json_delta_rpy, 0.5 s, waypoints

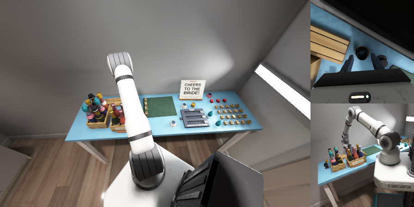R 563 -379 41, 0 0 -100, -34 -94 0, 53. Base. Head -57 49. Camera -34 84 765, 36 -55 -75, -84 -55 0

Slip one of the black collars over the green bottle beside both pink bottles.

{"arm": {"position": {"x": 0.3, "y": -0.1, "z": -17.0}, "rotation": {"roll": 0.0, "pitch": -0.1, "yaw": 0.0}}, "base": {"forward": 0.2, "left": 0.0, "turn_left": 0.0}, "head": {"pan": 0.2, "tilt": 0.0}}
